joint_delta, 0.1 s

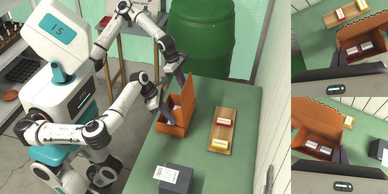R joints 104 -1 -86 85 -108 86 71, 517 116 113, 53 12 -84, 28 -96 3, 2. L joints -22 129 26 108 -68 57 26, 506 331 116, 39 -3 -92, -15 -99 -3, 2. Torso joints 283. Base. Camera 805 -770 1105, -31 67 -68, 92 39 -4

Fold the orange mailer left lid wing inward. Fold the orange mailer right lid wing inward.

R506464485492471526609498 L523526473545459460644498 B500500500
